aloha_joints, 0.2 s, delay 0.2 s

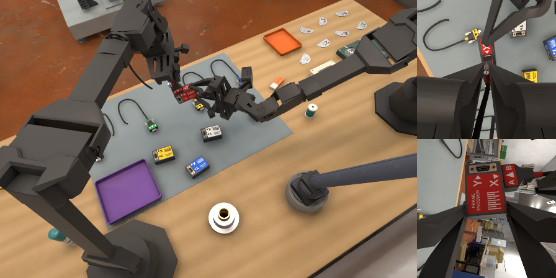R joints 75 44 73 76 -47 20, 367 130 138, 86 49 -15, 6 20 98, 39. L joints 39 9 84 8 79 104, 379 172 198, 2 -20 -98, -91 40 -10, 6. Camera -88 302 678, 47 -21 -86, -48 -88 -5
[0.684, 0.161, 1.459, 0.147, 1.380, 1.816, 0.09, 1.315, 0.760, 1.274, 1.331, -0.820, 0.349, 0.60]

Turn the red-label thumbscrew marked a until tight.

[0.686, 0.160, 1.459, 0.146, 1.379, 1.624, 0.16, 1.315, 0.760, 1.274, 1.331, -0.820, 0.351, 0.44]
